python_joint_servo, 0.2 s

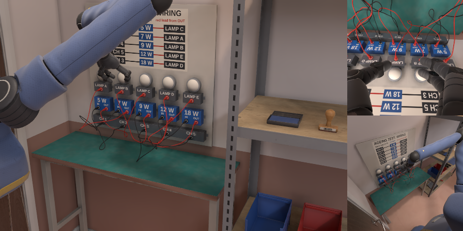R joints 136 39 -119 128 -66 -11 85, 757 -177 414, 64 1 -77, 0 100 1, 63, tips 0 -43 171, 15 43 172, -15 43 172. Torso joints 686. Base. Camera -707 -1166 817, 86 41 -32, 43 -90 0
arm.servo_j([2.380, 0.684, -2.083, 2.228, -1.156, -0.191, 1.484])
arm.gripper.move(0.063)
arm.move_thumb(0.000, -0.043, 0.171)
arm.move_index(0.015, 0.043, 0.172)
arm.move_middle(-0.015, 0.043, 0.172)
torso.move(0.686)
base.move(0.000, 0.000, 0.000)

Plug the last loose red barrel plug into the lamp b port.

arm.servo_j([2.389, 0.695, -2.082, 2.254, -1.163, -0.220, 1.497])
arm.gripper.move(0.064)
arm.move_thumb(0.000, -0.044, 0.171)
